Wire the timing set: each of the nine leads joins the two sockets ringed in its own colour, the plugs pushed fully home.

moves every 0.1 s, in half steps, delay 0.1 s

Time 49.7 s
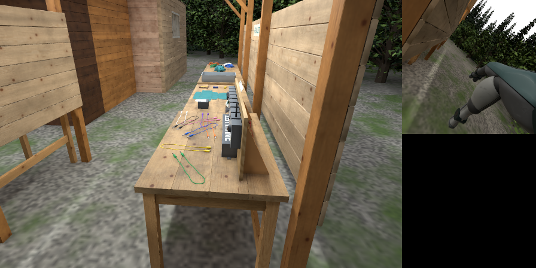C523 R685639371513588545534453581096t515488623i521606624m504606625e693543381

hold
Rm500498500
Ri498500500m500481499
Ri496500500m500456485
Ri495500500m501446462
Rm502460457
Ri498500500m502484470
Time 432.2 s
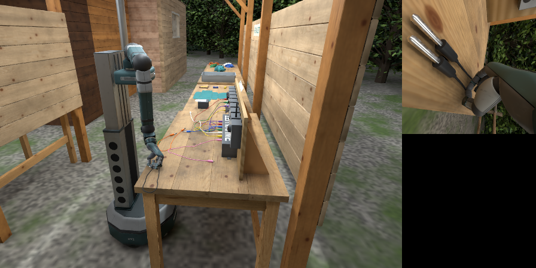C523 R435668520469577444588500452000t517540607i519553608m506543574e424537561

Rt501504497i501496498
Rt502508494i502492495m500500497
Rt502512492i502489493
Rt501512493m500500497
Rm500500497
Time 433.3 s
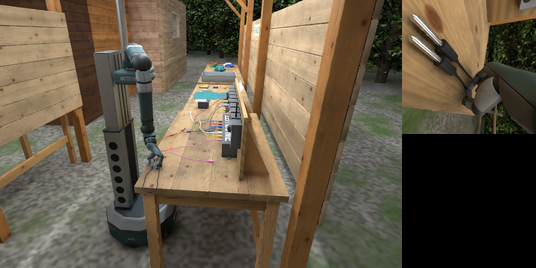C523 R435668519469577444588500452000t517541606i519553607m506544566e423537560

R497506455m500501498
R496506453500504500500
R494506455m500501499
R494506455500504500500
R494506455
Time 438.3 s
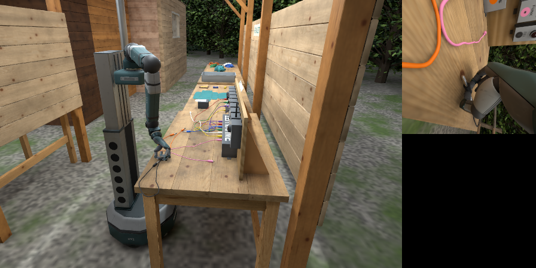C523 R442668542478576440594500465003t518534605i518560607m507544568e434539566

R496504502503502500500m500500497
R496506502515512495500t500503499m500500497
R496506502529524488500t500502499i501495498m500500497
R496506502537534482500t500502500m500501498
R496506502540540479500
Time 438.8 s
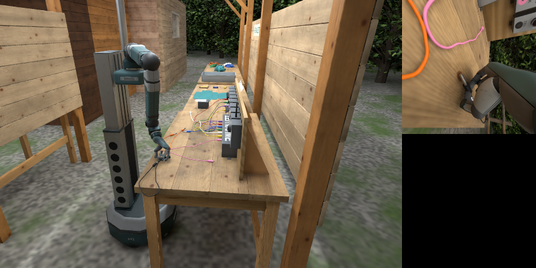C523 R442669543477587456588499452003t518534605i518559607m507544564e433534565

R496506502538544478500
R496506502535548475500
R494506500530550473500i500497500
R494506500525552472500
R494506500524552470500
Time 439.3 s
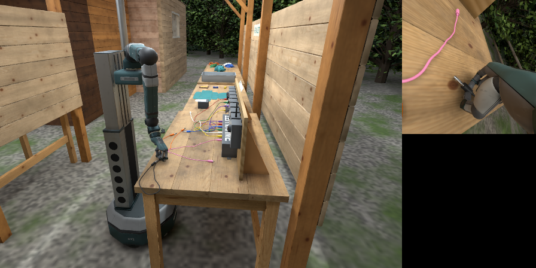C523 R442669544491599493557500418003t517534606i518559606m507545563e431529563

R494506500519552469500
R494506500516552466500m500500501
R496504502514552467500
R496504502511552464500
R496506502508550461500
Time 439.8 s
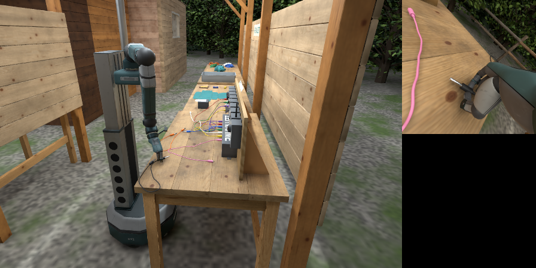C523 R443669545521598503515500401003t517534605i518559607m507545564e428531562

R497506503505550459500
R497506503500546457500
R497506503498540460500
R497506503496532465500
R499506501497518479500
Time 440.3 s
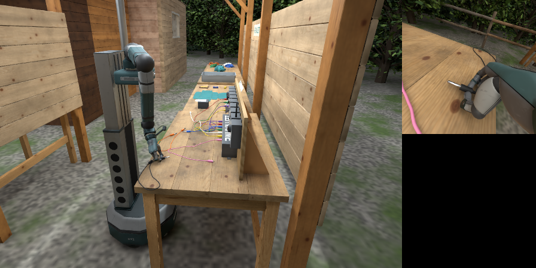C523 R444669545549587491483500401002t517534605i518559607m507545564e427539562

R499506501499508492500
hold
hold
R499480501i501496498
R500450500t501506498i501493497m500500501
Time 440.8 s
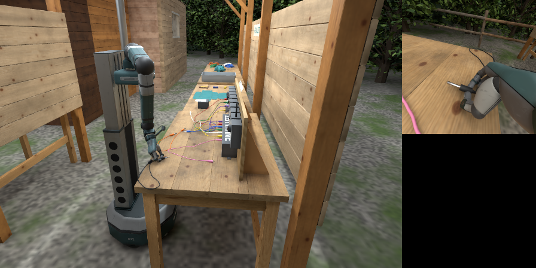C523 R444668545552585490480500402003t517534606i518559607m507545564e427539562

R501424499t501508496i502491496m499500500
R509416505503498500500t501505498i501495498m500500499
R535432521514496499500i501496498
R566456537527492500500t501506497i501495497m500500499
R590478553536490502500t501507497i501494497
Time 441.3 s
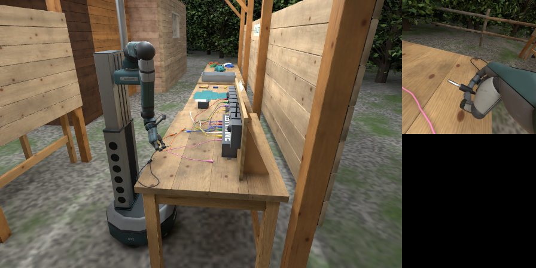C523 R452650550552585502483512402002t518534606i519558607m506545564e432518565

R603492559539490505500t501508496i501493496
R606500562539492508500t501509496i501492496
R607502563539492510500t501510495i501491495
R606502562536494513500m500501499
R606502562534494516500t501511495i502490495
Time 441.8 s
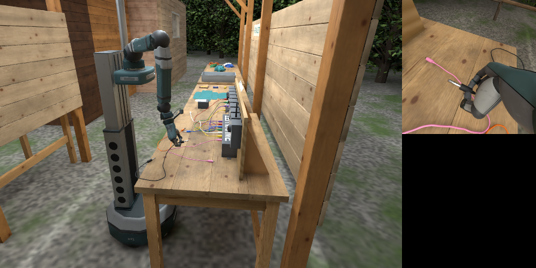C523 R476651565545584531487540409002t518535606i518558607m506545563e450508579

R601502561531496519500
R600502559528496522500
R595504555524498521500
R588508549520500520500
R573520535514500515500
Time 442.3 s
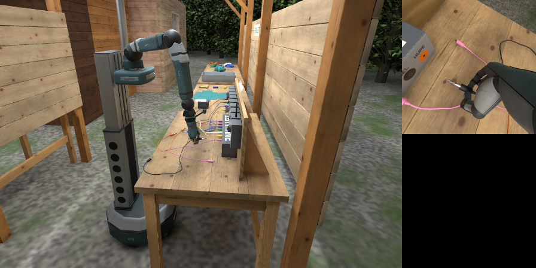C523 R500652580529581551480557420002t517535606i519558607m506546563e462510594

R561530519508500509500
R546538506
R535536499501500501500
R520524499
Rt501507497i501493497
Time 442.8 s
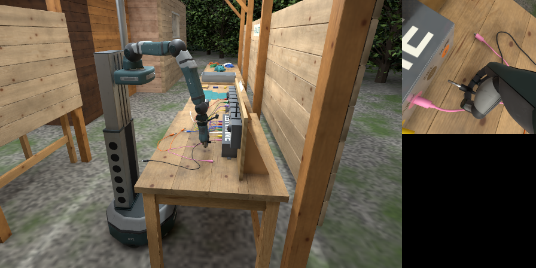C523 R511660582525580554477559423002t517535606i519558607m506546563e467522597

Rt501504498i501495498
hold
hold
R514504499498500496500
R525508498497500495500
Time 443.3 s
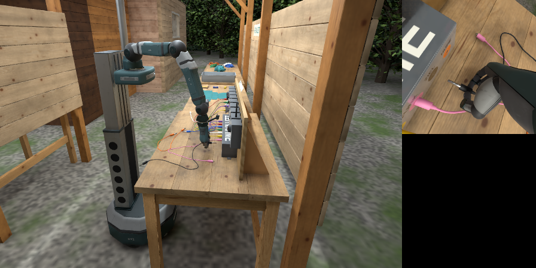C523 R513660582527580553478559422003t518534606i519558608m506546563e467522598

R533508499497500495500
R531508498497500495500
R525504498
R518500497
R510496498
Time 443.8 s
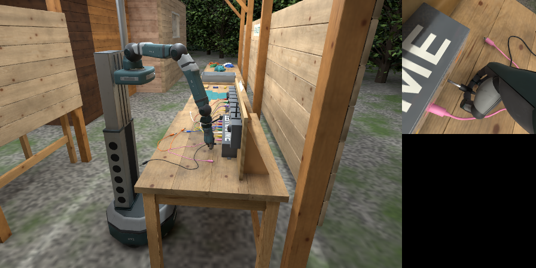C523 R519661582529580552480558421003t518534606i519558608m506546563e468526599

R504492498
R501490499
R501490499
R503498497
R505504497
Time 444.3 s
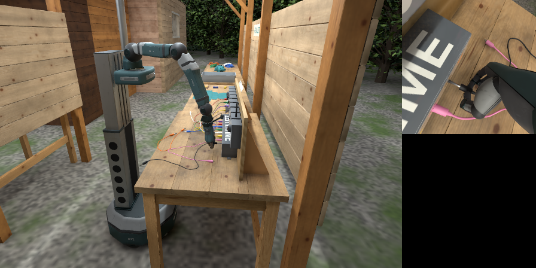C523 R520660581529580552480558421003t518534606i519558608m506546563e468525599

R507506498
R507502501
hold
R501500501
hold
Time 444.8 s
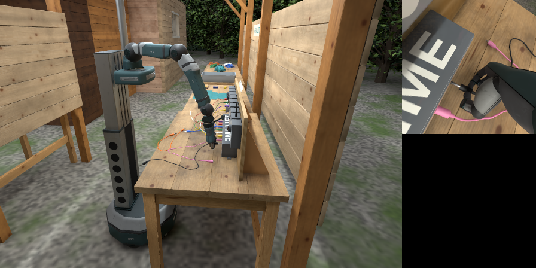C523 R521660581529580552480558421003t518534606i519558608m506546563e468526599

hold
R500500500497494495500t501508497i501492496m500499501
R501500501489482488500t502512495i502489494
R504500501489480488500
R508498499t501512494i502489494
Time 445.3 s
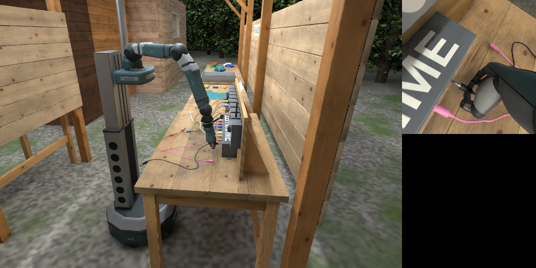C523 R522661581529581551491555417001t519535606i519558607m506545563e468525600

R511498499497498497500i502488493m500500499
R513498498t501515492i503485491
R515496498t502517490i501483489
R514496499500500500500t502520488i500481487
R514498499t504522486i505480486
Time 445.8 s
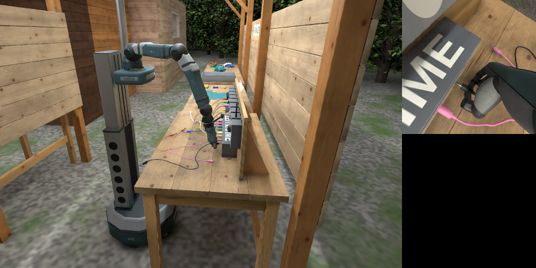C523 R524660581530581550492555417000t517536606i518558607m506545562e468526600

R515500498t504524484i505478484
R518500497
R521498497t505523485
R523496499
R525496498
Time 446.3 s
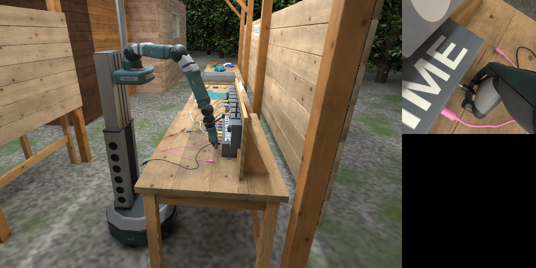C523 R527660581530581551492555417000t516536606i518558607m506545562e469528601

R521496497
R518498495
R517498496
R520496496
hold
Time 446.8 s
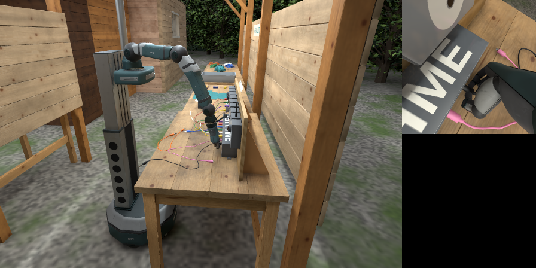C523 R528660581530581551491555417000t515536606i518558607m506545562e469529601

hold
hold
R514498496
R508498497
R504498498
R501500499500500500500t504518489i504482489
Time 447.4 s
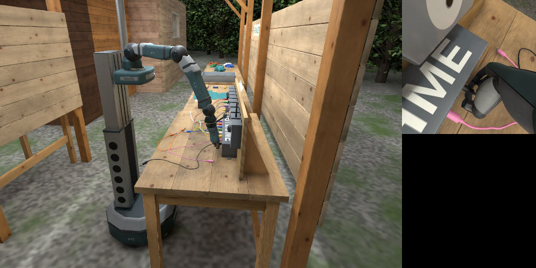C523 R528660581530581550492555417000t516536606i519558607m506545562e469528601

R501500499t501507497i501493497
R501500499t499499500i500501500
Rt500497500i500503500
Rt500496500i500504500
R500500500
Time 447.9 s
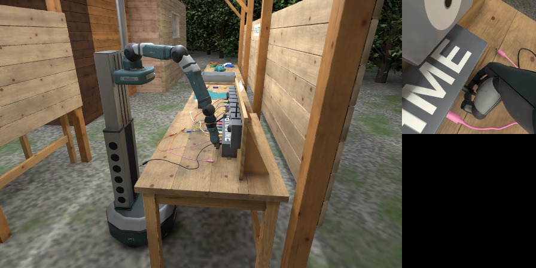C523 R528660580530581550492555417005t516532606i518561608m506545562e469528601

hold
Ri500502500m500499505
Rt501500500i499502500m500499506
Rm500500506
Rt502499500m500500506
Rm500500505
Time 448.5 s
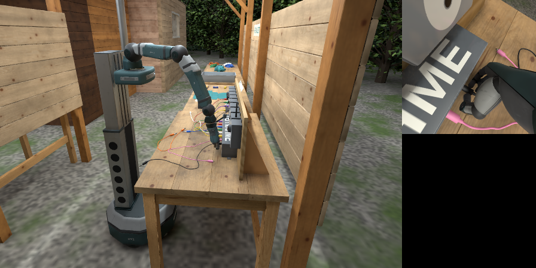C523 R528660580530581550492555417008t516531606i518564608m506544569e469528601

Rm500500502
R497500500m500500502
R482500503
R465498504500498500500
R472498502
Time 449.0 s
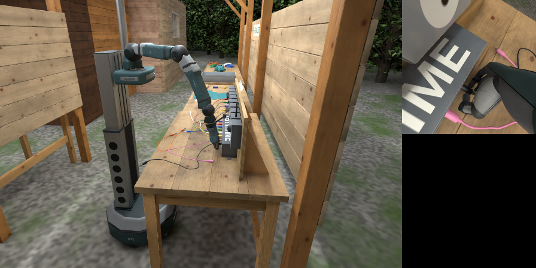C523 R525660581530581550492555417009t518530606i518564608m506543573e468526600

hold
R499500501500500500500
Rt500505500i501495500
R500500500
Ri501495500
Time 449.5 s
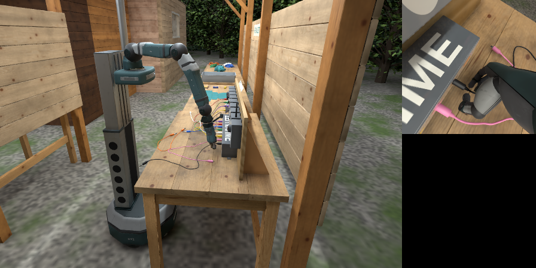C523 R523660581530581550492554416004t518533606i518561608m506543574e468525600

Ri500495500
Rt500501500i500495500
Rt500502500i500495500
Rt500503500i501495500
Rt500503500i500500499
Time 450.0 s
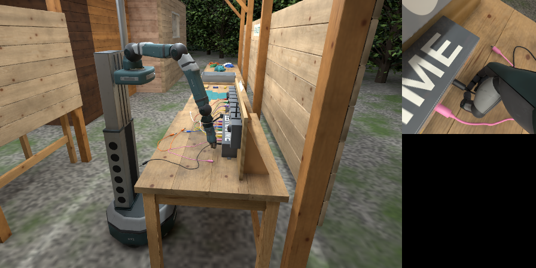C523 R523660581530581550492554416000t518536606i519555608m506543574e468525600

Rt500498500i500499499
Rt501508495i502490494m500500499
Rt502517489i504482488m500500497
Rt503523483i505478482m500500497
Ri505478483m500500497
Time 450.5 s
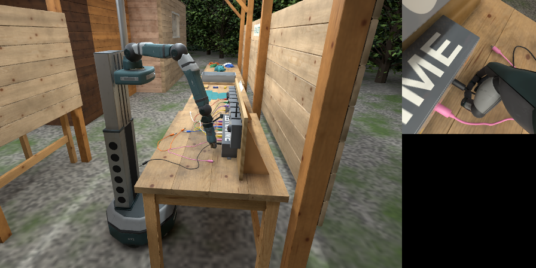C523 R522661581530581550492555417000t518538605i520552607m506543572e468526600

R506498500t504521486i505480485m500500497
R513496498t504520487i505480485m500500497
R522494496t504521486i505479484m500500497
R529494494m500500497
R532492494i505478482m500500497
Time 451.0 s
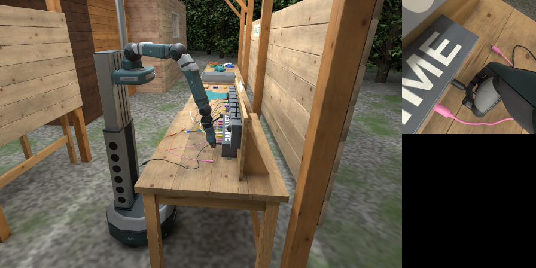C523 R523661581529581551491555417000t514542604i519550607m506544567e468527600

R534490495t507521485m500500497
hold
hold
Ri505478483m500501499
hold
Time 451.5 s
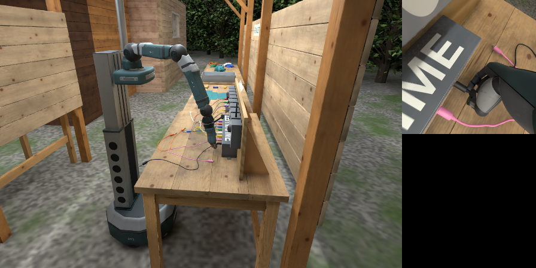C523 R524661580530581551491555417000t510546603i520550606m506544564e468527600

hold
R521492497t510515490i504480486m500501499
R513494498t510512492i504482488
R504496498499498499500t509510494i503484490
R500498497t508509494i503485490
R500498500t507504497i502492494m500500502
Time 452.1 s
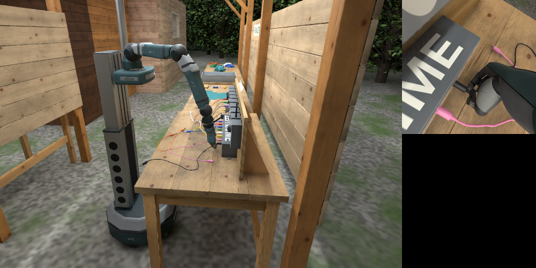C523 R523661580531581550491555417000t511546603i520549606m506545562e468527600

Rt505493501i499505499m500498507
Rt505485504i498514502m500499507
R501498499t505483504i498516502m500499508
R503500497500500500500t505485504
R500504497t503494500i499504500
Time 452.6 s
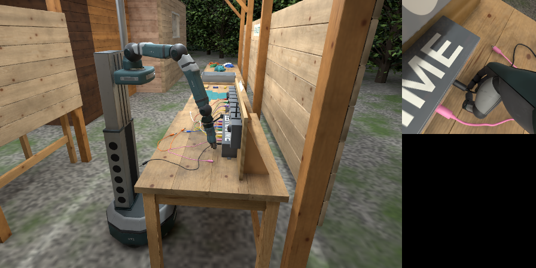C523 R523661580530581550492554417008t516531607i518563608m507543571e468527600

Rt502500499m500500502
Ri500499500
hold
Rt500501500
hold
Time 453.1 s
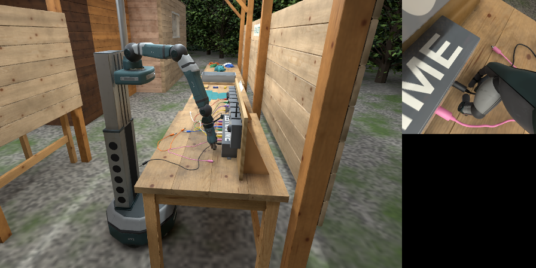C523 R523661580530581550491555417010t518529607i518565608m507543574e468527599

hold
R481488497500502500500
R463478494500504500500t499499500i500501500
R444468493500506500500
R436464500500506500500
R441446504500506500500
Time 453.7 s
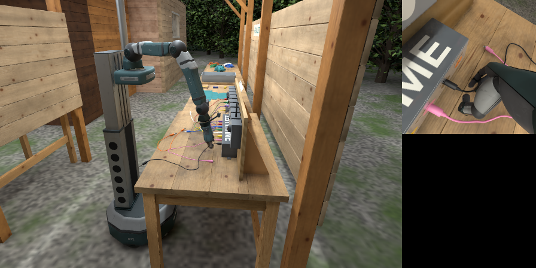C523 R513655579532581549488555417011t517528607i518566608m507543574e466517597

R449426506500506500500
R461414505
R464416511500498500500
R457444537494484498500
R449476567490470494500
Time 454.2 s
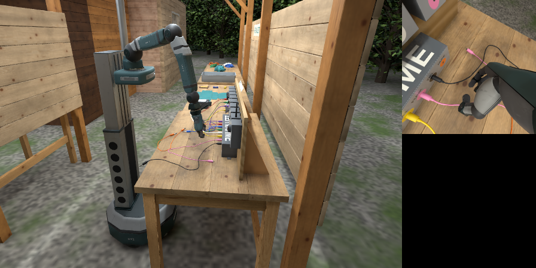C523 R503637581534581547488554417011t517528607i518566608m507543574e460496598

R445508593484456491500
R444528603481448488500
R444540608478444489500
R444542611477442487500
R444540611477440487500
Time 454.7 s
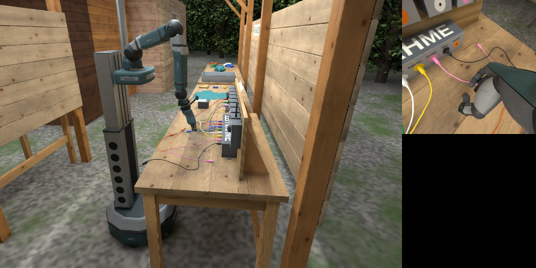C523 R486643607520587545534537413011t517528607i518566608m507543574e466500607

R444540611475438486500
R444540611475436486500
R443540612476434484500
R446538609476436484500
R449536602478438483500
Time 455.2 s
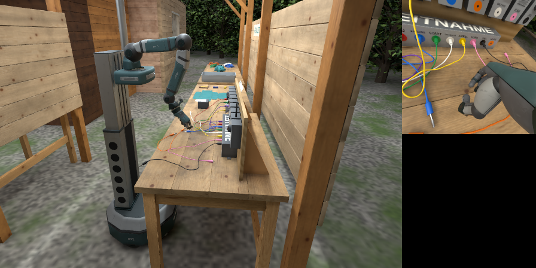C523 R472652631509594533577515437011t517528607i518566608m507543574e477521625

R458530583484448485500
R468522563488460489500
R482512535493478493500
hold
hold
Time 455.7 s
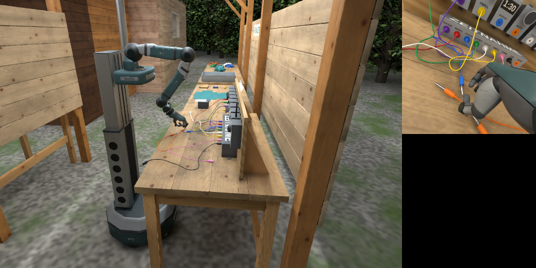C523 R464658646508597524595500467011t517528607i518566608m507543574e478533640

hold
R505516518500494500500
R509532532500488500500
R509540538500486500500
R508538534500488500500
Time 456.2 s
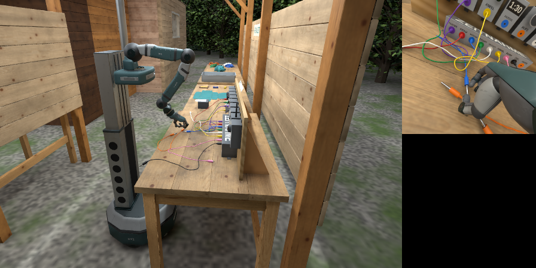C523 R465663651507597525596500473011t517528607i518566608m507543574e478537645

R504534520
R502528507500498500500
R499518501
R500506500
hold
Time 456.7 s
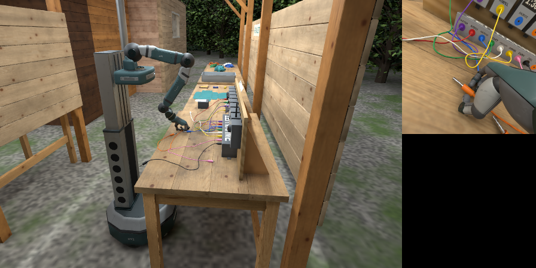C523 R466669654506597525597500477011t517528606i518566608m507543574e477542648

Rt500504500i500495500
R500502500500500500500
Rt500504500i500495500
Ri500495500
Rt500502500i501495500
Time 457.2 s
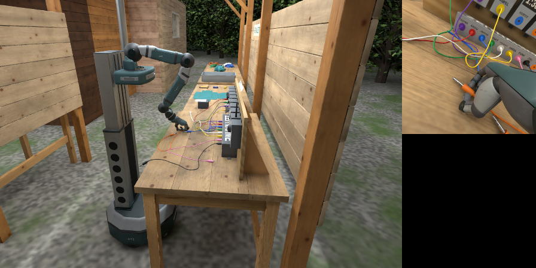C523 R466669654506597525597500477004t518532606i518560608m507543574e477542648

Ri500500501
Rt500500499i500499499
Rt500502498i500497498m500500498
Rt501504498i501496497m500500497
Ri501496498m500500497
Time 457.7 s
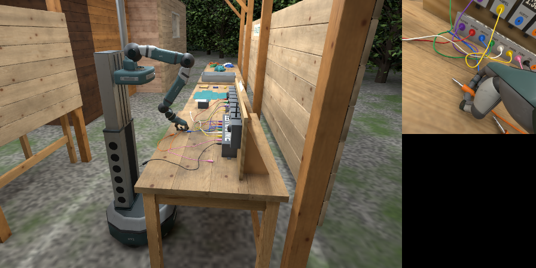C523 R466669654506597525597500477003t518533605i518558607m507543573e477542648

Rm500500497
Rt500501500i500497500m500500497
Ri500498500m500500497
R500500500503502500500i500497500m500500497
R500502500510512498500
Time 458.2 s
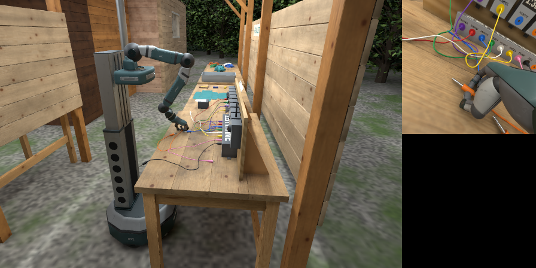C523 R466669654506597525597500477002t518534606i518559607m507543568e477542648

R500502500518522495500m500501498
R500504500525530490500i501496498
R499504499529532488500t500502499m500501498
R497504500528528487500
R497502500523522489500
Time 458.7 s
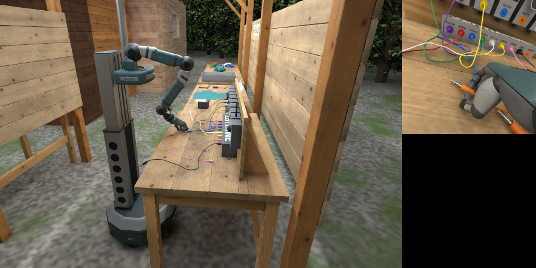C523 R466669655521588542589500455003t518534606i519558607m507545564e476550647

R500502500515514492500
hold
hold
R500502500
R500498500
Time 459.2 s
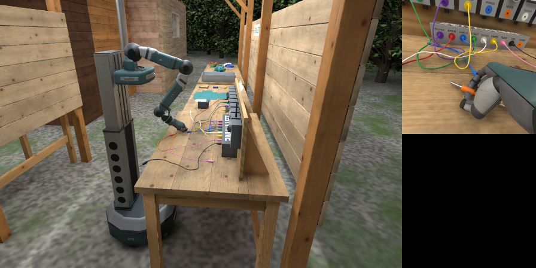C523 R466669655527585546586500450002t518534606i519558607m507545564e475553647

R500474500t500506497i501492496m500500501
R500444500t501507496i502491495m499500500
R504420496501502501500t501504498i501495498m500500499
R508414485503508503500
R521434455505524507500i500494497
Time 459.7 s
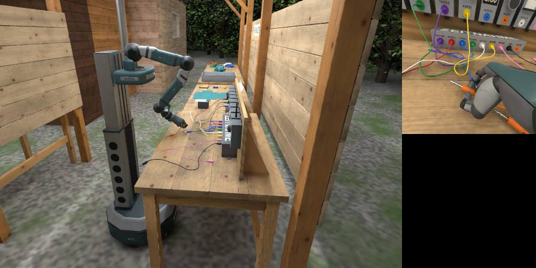C523 R467657654527585546586501449002t518534605i519558608m506545564e478539646

R533460420508538512500t501506497i501493496m500500499
R543484394512550516500t500507497i501492496
R550496381515554516500t501508496i502491495
R551502379515552516500t501509495i502490494
R551500377515548516500
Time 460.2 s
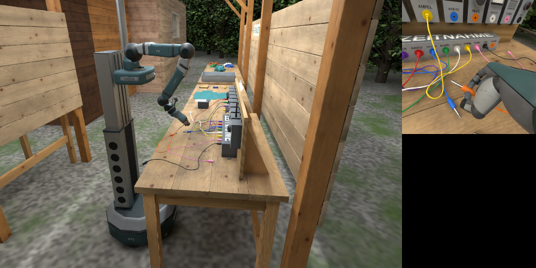C523 R477650632534584543560516422002t518534605i519558607m506545563e476522620

R551500374515546516500t501510495i502489494
R551500374515544513500
R551502374515542513500
R548502374515540513500
R548502374515538513500
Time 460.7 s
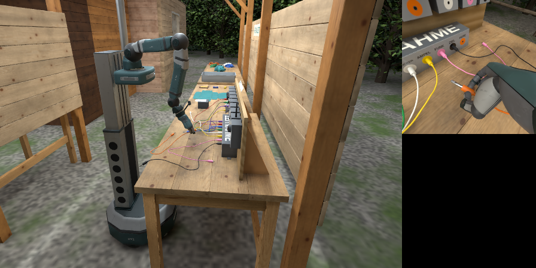C523 R491650601540582540522534409001t518535605i518557607m506545563e467510601

R546500375516534512500
R547502378516532512500
R544506390515528510500
R543518418512520508500
R541530448507512504500
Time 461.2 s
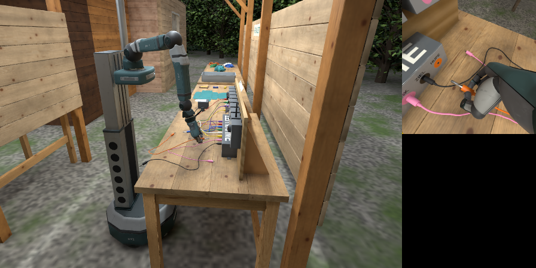C523 R504651572543581540492547412001t518535605i518557607m506545563e461513591

R540540474
R535540488503502500500
R521526497
Rt501508496i502490495
Rt501505498i501493497
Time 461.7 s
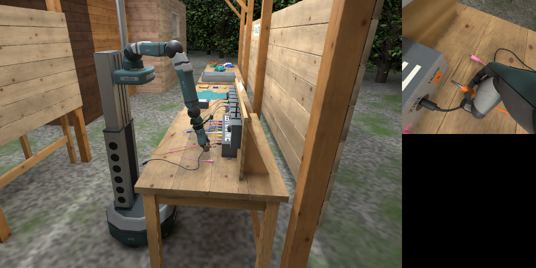C523 R512659567543581541488550414001t518535605i518557607m506545563e463522591

R499498499499500499500t501504499i501494498
hold
Ri501494497
R500500500
R510504501499496499500
